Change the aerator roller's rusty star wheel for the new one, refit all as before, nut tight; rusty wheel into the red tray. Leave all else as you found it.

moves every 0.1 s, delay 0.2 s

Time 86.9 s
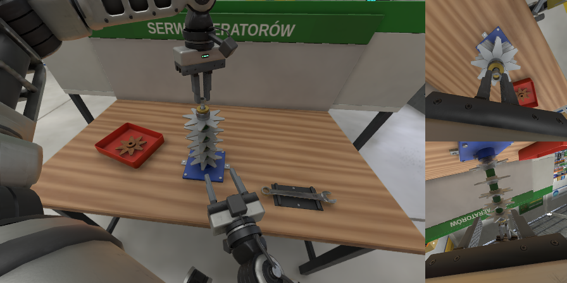C543 R502587311471500596404500471058e575601217 L491555349500600500414500449018e424509322 E527543

L500508500
L500508500500501500500
L500506500500509500500
L500502500500521500500e499500499
L500501500500537500500
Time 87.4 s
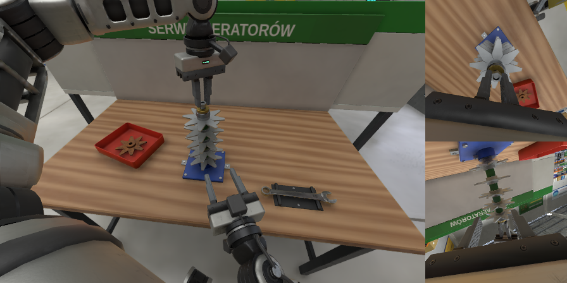C543 R502587311471500596404500471058e575601217 L491558349500600500412500453018e424510323 E527543

L500501500500550500500
L500501500500556500500e501504502
L500501500500557500500
L500501500500557500500
L500501500500557500500e502504502
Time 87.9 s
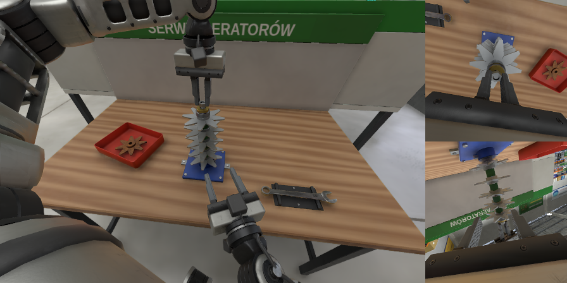C543 R502586311471500596404500471058e575601217 L491558349500600500408500539018e424512323 E527543

L500501500500557500500
L500501500500556500500
L500501500500556500500e501502501
L500501500500557500500
L500501500500557500500
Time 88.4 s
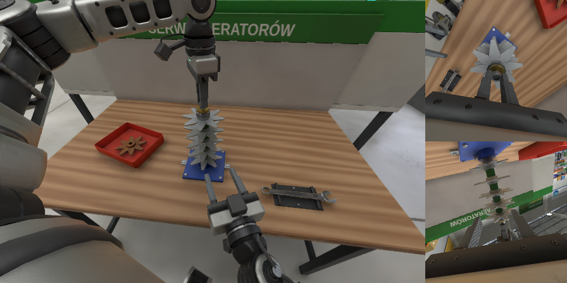C543 R502586311471500596404500471058e575601217 L491558349500600500488500599018e424514324 E527543

L500501500500557500500
L500501500500557500500e501502501
L500501500501557500500
L500501500501556500500
L500501500500556500500
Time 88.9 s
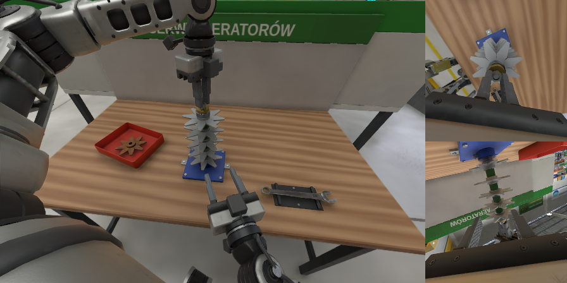C543 R502586311471500596404500471058e575601217 L491558349500600500581500558018e424516324 E527543

L501501500500557500500e501503501
L501501500500557500500
L501500500500557500500
L501500500500553500500e500501500
L501500500500533500500
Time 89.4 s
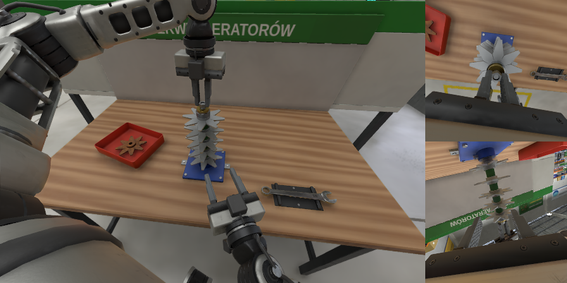C543 R502586311471500596404500471058e575601217 L491558349500600500591500458018e424519325 E527543

L501500500500512500500
hold
hold
L501500500500500500510
hold
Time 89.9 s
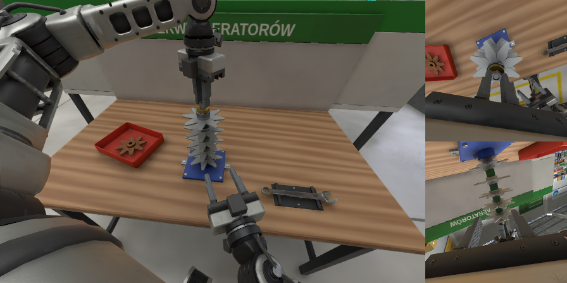C543 R502586311471500596404500471058e575601217 L491558349500600500574500433018e424518325 E527543

hold
hold
L499500500500496500500
L500500500500476500500
L500500500500454500500
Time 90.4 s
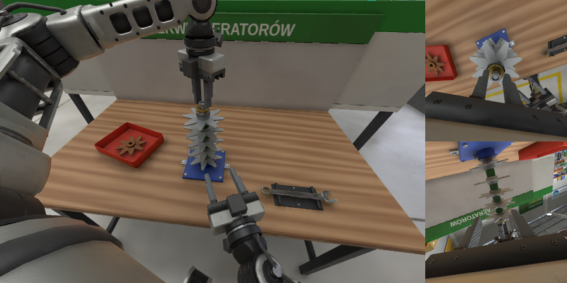C543 R502586311471500596404500471058e575601217 L491558349500600500576500435028e424518325 E527543

L500500500500443500500e500495499
L500500500500442500500
L500500500500442500500
L500500500500441500500e499496499
L500500500500441500500
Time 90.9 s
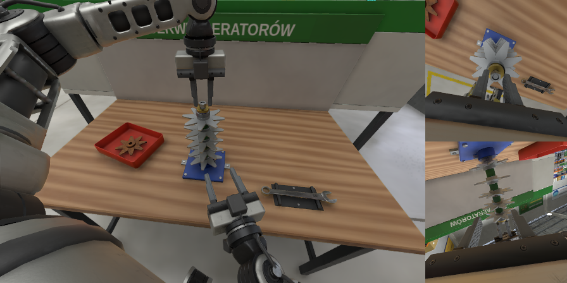C543 R502586311471500596404500471058e575601217 L491558349500600500596500526028e424517325 E527543

L500500499500442500500
L500500500500442500500e499495498
L500500500500442500500
L500499500500442500500
L500500500500441500500e500495499
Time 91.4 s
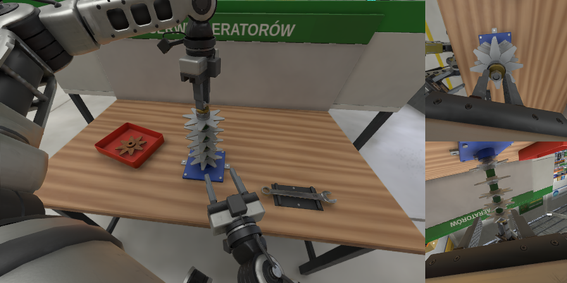C543 R502586311471500596404500471058e575601217 L491558349500600500521500598028e424515324 E527543

L500500500500441500500
L500500500500442500500
L500500500500442500500e500495498
L500500500500442499500
L500500500500442499500
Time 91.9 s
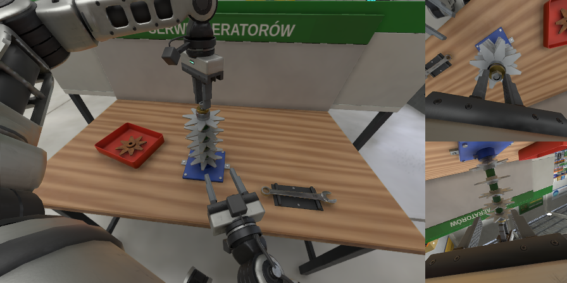C543 R502586311471500596404500471058e575601217 L491559348500600500423500564028e424512323 E527543

L500500500500441500500e500493498
L500500500500441500500
L500499500500442500500
L500500500500442500500
L500500500500442499500e501493498
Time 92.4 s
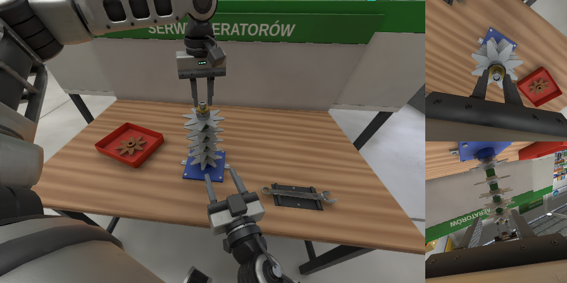C543 R502586311471500596404500471058e575601217 L491558349500600500408500461028e424510323 E527543

L500500500500442499500
L500500500500445500500
L500500500500465500500
hold
hold
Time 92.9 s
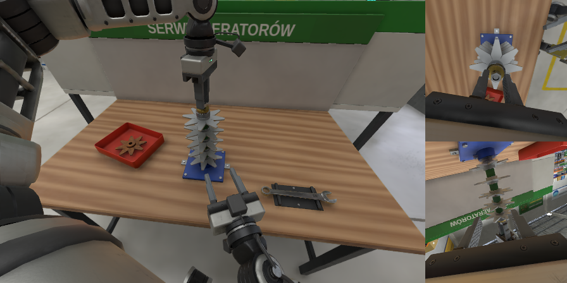C543 R502586311471500596404500471058e575601217 L491558348500600500478500402028e424508322 E527543

L500500500500500500500
hold
hold
L500500500500500500485
hold
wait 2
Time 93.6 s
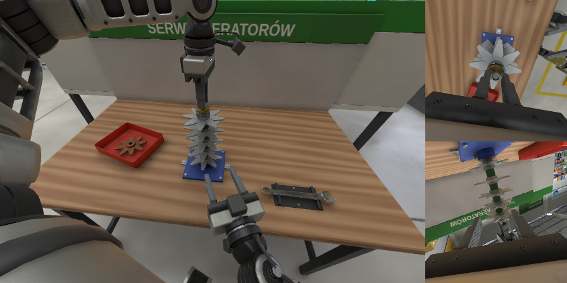C543 R502586311471500596404500471058e575601217 L491558349500600500480500402018e424508322 E527543

L500500500500504500500
L500500500500525500500e500500500
L500500500500546500500
L500500500500556500500
L500500500500558500500e500505502
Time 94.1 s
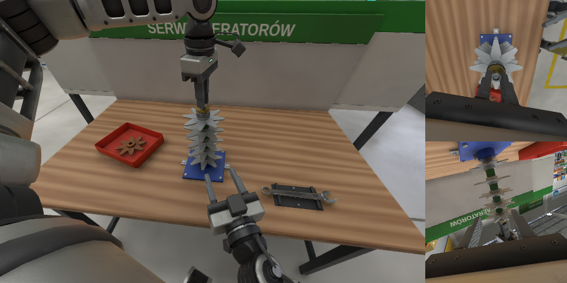C543 R502586311471500596404500471058e575601217 L491558349500600500447500415018e424508322 E527543

L500500500500558500500
L500500500500559500500
L500501500500559500500e500504501
L500501500500558500500
L501501500500558500500
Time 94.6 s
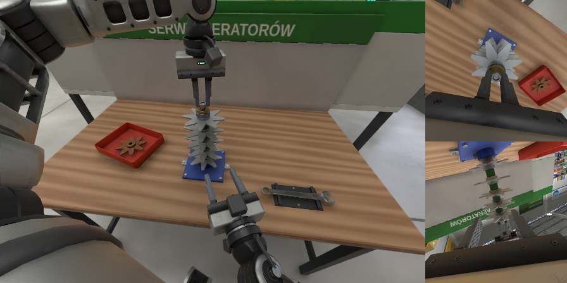C543 R502586311471500596404500471058e575601217 L491558348500600500400500508018e424511323 E527543

L501501500500559500500e501505502
L501501500500559500500
L501501500500558500500
L501501500500558500500e501502501
L501501500500559500500
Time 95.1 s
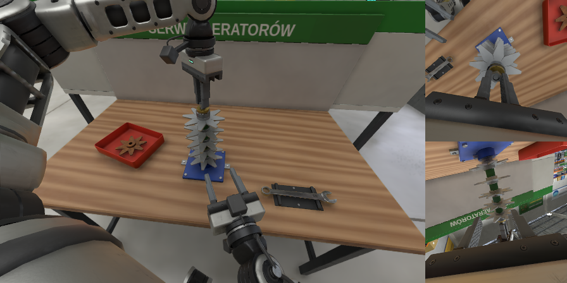C543 R502586311471500596404500471058e575601217 L491558349500600500461500592018e424514324 E527543

L501501500500559500500
L501501500500558500500e500504501
L501501499500558500500
L501501499500559500500
L501501499500559500500e501503501
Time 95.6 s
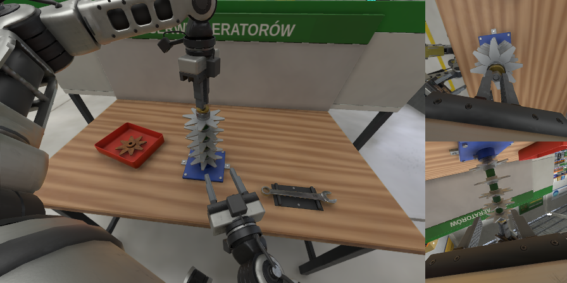C543 R502586311471500596404500471058e575601217 L491559349500600500563500577018e424516324 E527543

L501501499500558500500
L501501499500558500500
L501501499500559500500e501503501
L501501499500559500500
L501501499500555500500
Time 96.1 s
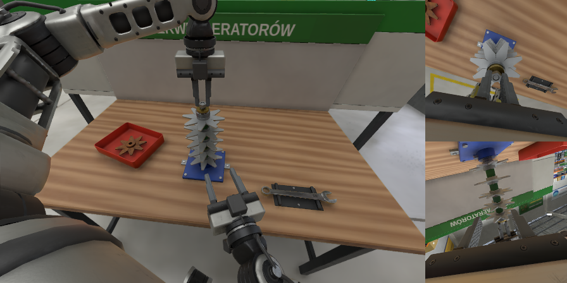C543 R502586311471500596404500471058e575601217 L491559349500600500598500479018e424518325 E527543

L500501499499534500500
L500501499499513500500
hold
hold
L500501499500499500510
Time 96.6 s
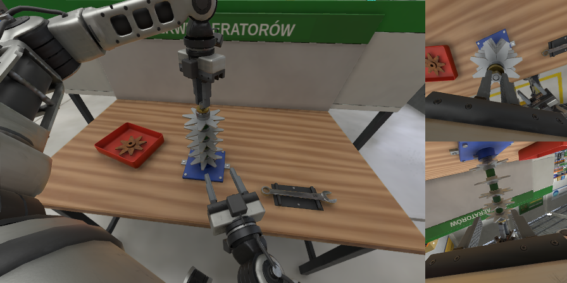C543 R502586311471500596404500471058e575601217 L491559349500600500574500432018e424519325 E527543

hold
hold
hold
L500500500500496500500
L500499500500476500500e500495499
L500499500500454500500
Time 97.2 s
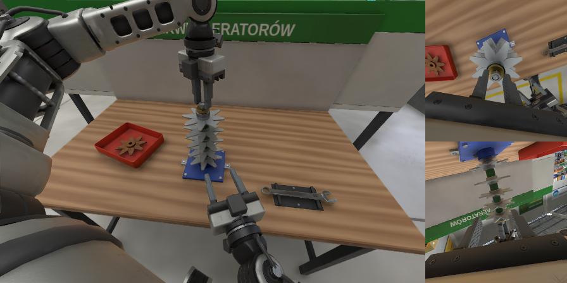C543 R502586311471500596404500471058e575601217 L491559348500600500575500434028e424519325 E527543

L500500500500444499500
L500501500500442499500e499496499
L500500500500441500500
L500499500500441500500
L500500500500442500500e501495499
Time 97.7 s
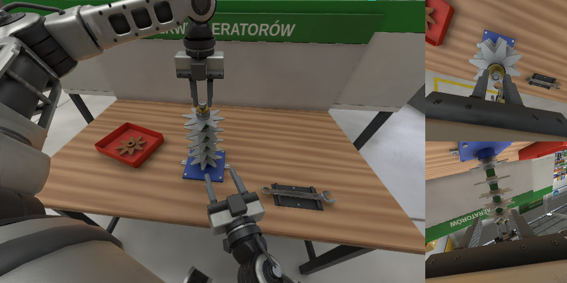C543 R502586311471500596404500471058e575601217 L491559348500600500599500516028e424517325 E527543

L500500500500442500500
L500499500500442500500
L500500500500442500500e500495499
L500500500500442500500
L500500500500441499500
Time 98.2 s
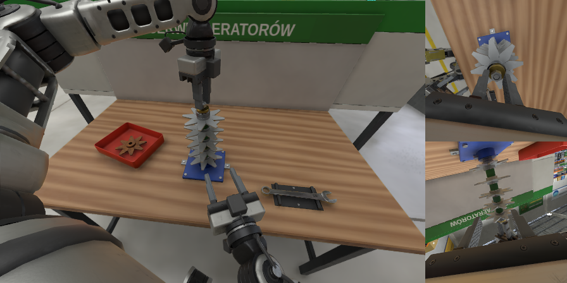C543 R502586311471500596404500471058e575601217 L491559348500600500532500595028e424515324 E527543

L500500500500441499500e499495498
L500500500500442500500
L500500500500442500500
L500500500500442500500e501495499
L500500500500442500500
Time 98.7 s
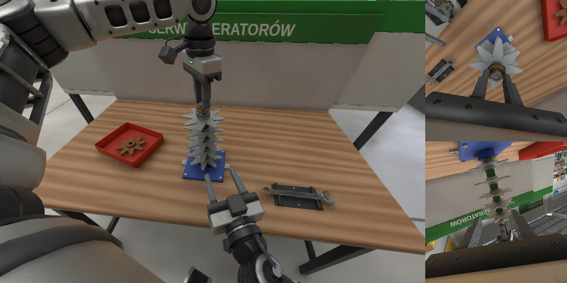C543 R502586311471500596404500471058e575601217 L491559348500600500430500572028e424513323 E527543

L500500500500441499500
L500500500500441499500e500494498
L500500500500442500500
L501499500500442500500
L500500500500442500500e500494498
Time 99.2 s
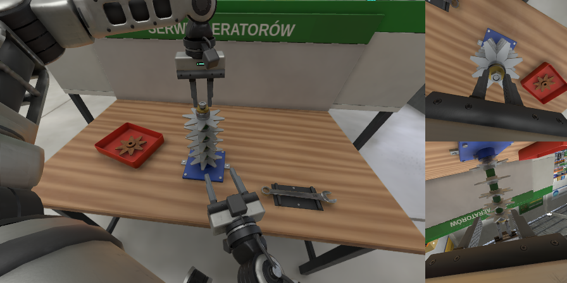C543 R502586311471500596404500471058e575601217 L491559348500600500404500471028e424510322 E527543

L500500500500442500500
L500500500500445500500
L500500500500465499500
hold
hold
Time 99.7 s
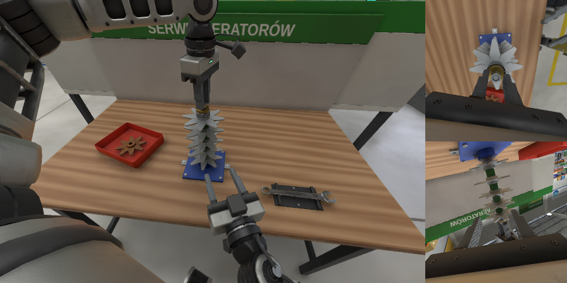C543 R502586311471500596404500471058e575601217 L491559349500600500475500403028e424508322 E527543

hold
L500500500500500500485
hold
hold
hold
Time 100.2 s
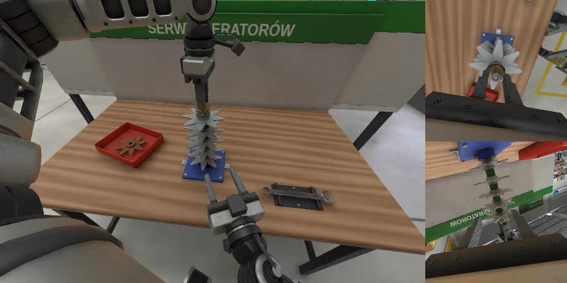C543 R502586311471500596404500471058e575601217 L491559348500600500479500402018e424508322 E527543

L500500500500504501500
L500500500500524501500e501499500
L500500500500546500500
L500500500500556500500
L500500500500558500500e499505501
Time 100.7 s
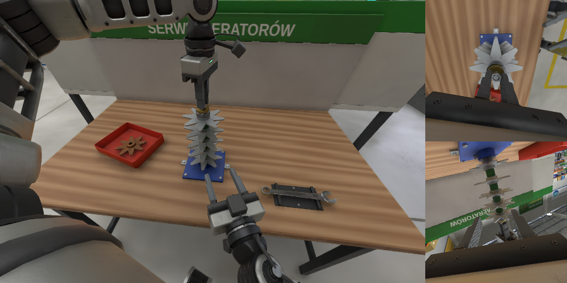C543 R502586311471500596404500471058e575601217 L491559349500600500447500415018e424508322 E527543

L500500500500558500500
L500500500500558500500
L500500500500559500500e501504502
L500500500500559500500
L501500500500558500500
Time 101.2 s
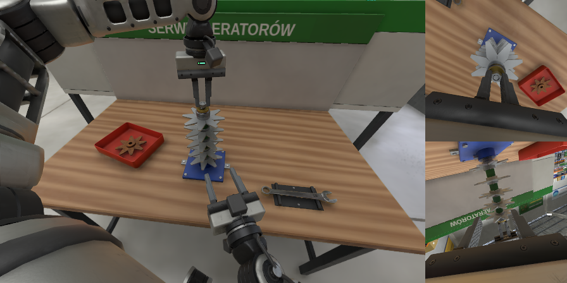C543 R502586311471500596404500471058e575601217 L491559348500600500400500508018e424511323 E527543

L501500500500558500500e501503501
L501500500500558500500
L501501500500558500500
L501501500500559500500e500503501
L501501500500559500500
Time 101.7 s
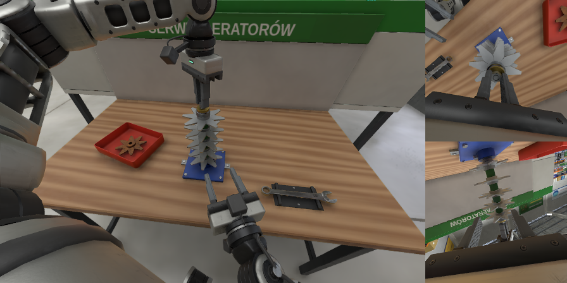C543 R502586311471500596404500471058e575601217 L491559348500600500460500592018e424514324 E527543

L501501500500558500500
L501501500500558500500
L501501499500559500500e501502501
L501501499500559500500
L501501499500558500500
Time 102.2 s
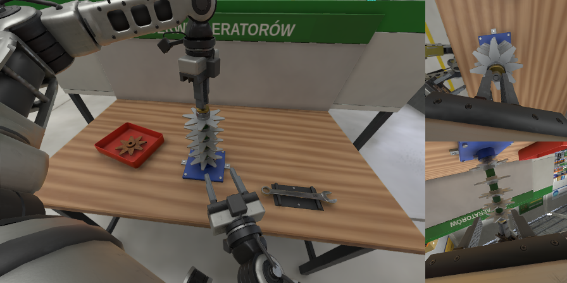C543 R502586311471500596404500471058e575601217 L491559349500600500563500577018e424516324 E527543

L501501499500558500500e501503501
L501501499500558500500
L501501499500559500500
L501501499500559500500e501503501
L500501499500554500500
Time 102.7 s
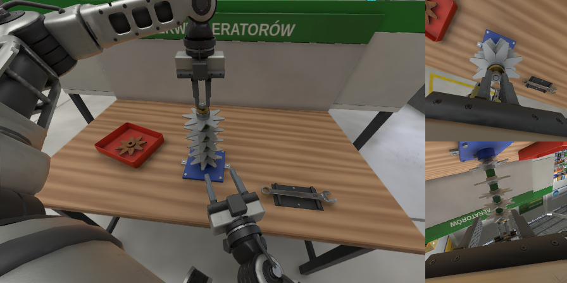C543 R502586311471500596404500471058e575601217 L491559349500600500598500480018e424518325 E527543

L500501499500534500500
L500501499500513500500
hold
hold
L500501499499499500510
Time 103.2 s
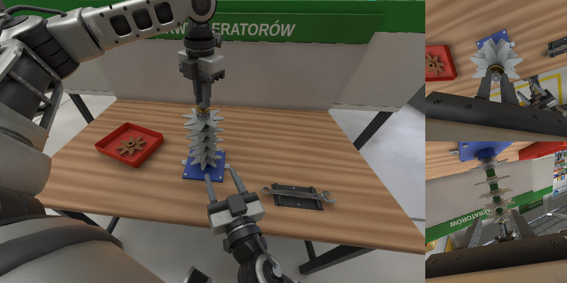C543 R502586311471500596404500471058e575601217 L491559349500600501574500433018e424519325 E527543

hold
L500500500500500500500
hold
L500500500500496500500
L500500500500475500500
L500500500500454500500e500495499
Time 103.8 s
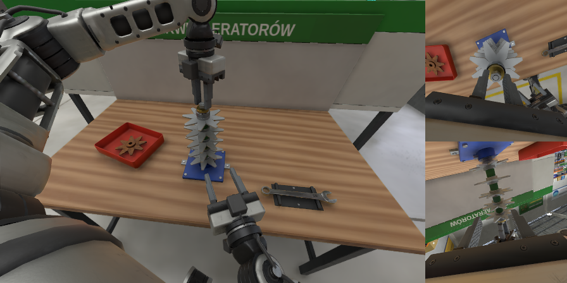C543 R502586311471500596404500471058e575601217 L491559349500600500575500434028e424519325 E527543

L500500500500444500500
L500499500500442500500
L500500500500441500500e499496499
L500500500500441500500
L500500500500442500500
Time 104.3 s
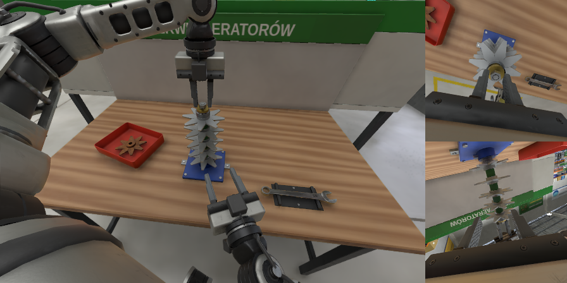C543 R502586311471500596404500471058e575601217 L491559349500600500599500517028e424517325 E527543

L500500500500442500500e499495498
L500500500500442500500
L500499500500441500500
L500500500500441500500e500495499
L500500500500442500500
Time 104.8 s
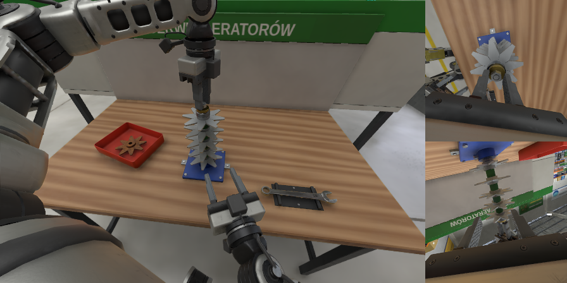C543 R502586311471500596404500471058e575601217 L491559348500600500531500595028e424515324 E527543

L500500500500442500500
L500500500500442500500e499495498
L500500500500442500500
L500500500500442500500
L500500500500441499500e499495498
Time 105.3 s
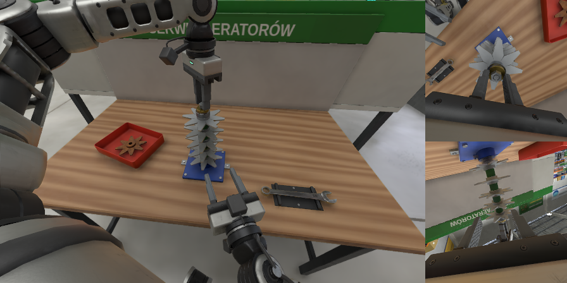C543 R502586311471500596404500471058e575601217 L491559349500600500430500571028e424513323 E527543

L500500500500441499500
L500500500500442500500
L500500500500442500500e501494499
L500500500500442500500
L500500500500442500500
